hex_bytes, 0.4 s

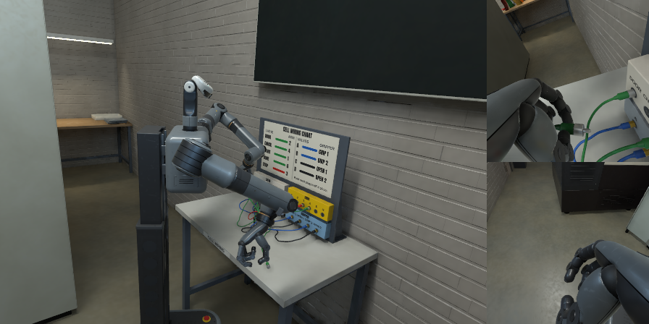R 71 579 834, 23 86 -46, -97 19 -14, 8, tips 17 29 107, 25 64 109, 6 44 75, -13 40 67. L 53 605 1719, 24 96 15, 75 -8 -66, 0, tips 13 -36 106, 25 -54 109, 6 -44 64, -13 -42 57. Base. Camera 807, 2 27 96, 100 -6 0

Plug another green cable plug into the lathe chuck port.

800800800800800800EAE80080080080080080080080080080080080095677FA7D8187FC77BFFF800800800800800800800800800800800800800800800
